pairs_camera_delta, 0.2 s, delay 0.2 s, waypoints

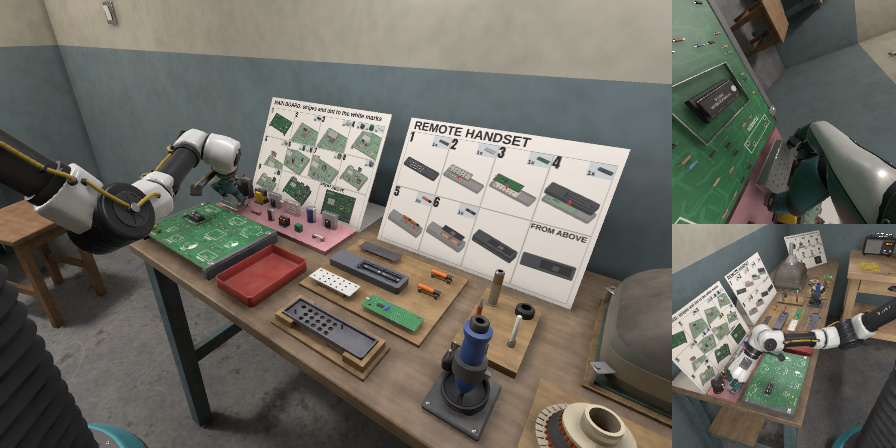R -288 -70 1032, 31 57 76, -78 -29 55, 42, tips 15 8 124, 15 86 126, 6 44 70, -10 40 62, -21 40 56. Base. Camera 465, 0 -88 -48

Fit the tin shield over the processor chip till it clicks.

position x=-30 y=-2 z=-58 rotation rx=+0.0 ry=-0.5 rz=+0.1 grip=-15 thumb thumb_x=+1 thumb_y=+21 thumb_z=-1 index index_x=+2 index_y=-22 index_z=-2 middle middle_x=+0 middle_y=+0 middle_z=-4 ring ring_x=+0 ring_y=+0 ring_z=-4 little little_x=+0 little_y=+0 little_z=-2 | base forward=+0 left=+0 turn_left=+0.1
